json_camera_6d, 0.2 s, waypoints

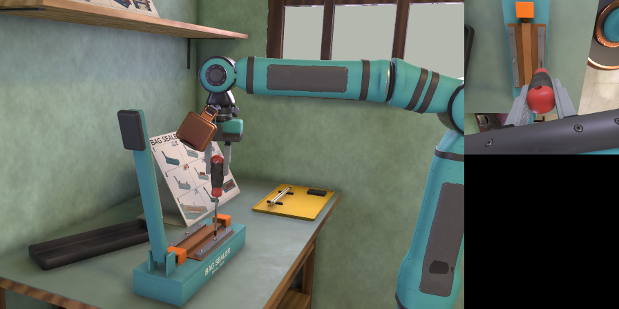R -35 36 1038, -3 98 21, 98 6 -16, 31. Camera 1305, 3 -98 -21
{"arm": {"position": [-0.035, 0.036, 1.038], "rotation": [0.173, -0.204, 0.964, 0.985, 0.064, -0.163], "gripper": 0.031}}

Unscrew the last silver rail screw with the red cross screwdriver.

{"arm": {"position": [-0.034, 0.036, 1.037], "rotation": [0.684, -0.131, 0.718, 0.729, 0.167, -0.664], "gripper": 0.022}}
